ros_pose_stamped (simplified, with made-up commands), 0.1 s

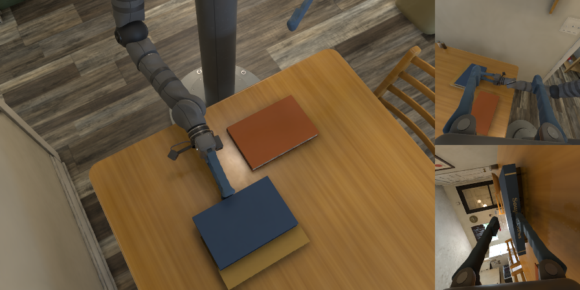R 697 -138 813, 96 20 -18, -18 -3 -98, 42. L 428 26 1182, 40 -83 -40, -90 -43 0, 124. Camera 994 -210 1806, -40 7 -91, 24 97 -3
right_pose: {position: {x: 0.6970, y: -0.1383, z: 0.8130}, orientation: {x: -0.594, y: 0.487, z: -0.404, w: 0.497}}
right_gripper: {position: 0.0415}
left_pose: {position: {x: 0.4285, y: 0.0263, z: 1.1823}, orientation: {x: 0.706, y: -0.446, z: 0.465, w: 0.293}}
left_gripper: {position: 0.1240}

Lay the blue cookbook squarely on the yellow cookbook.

right_pose: {position: {x: 0.7155, y: -0.1330, z: 0.8140}, orientation: {x: -0.594, y: 0.486, z: -0.404, w: 0.497}}
left_pose: {position: {x: 0.4284, y: 0.0261, z: 1.1822}, orientation: {x: 0.706, y: -0.446, z: 0.465, w: 0.293}}
